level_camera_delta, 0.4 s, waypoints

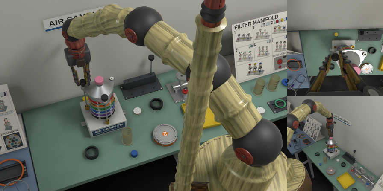R -247 1241 1067, 0 100 0, 93 0 37, 26. Base. Camera 1500, 0 78 62, 100 -1 0

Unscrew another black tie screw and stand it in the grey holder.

R501499500500476500492 B500500500
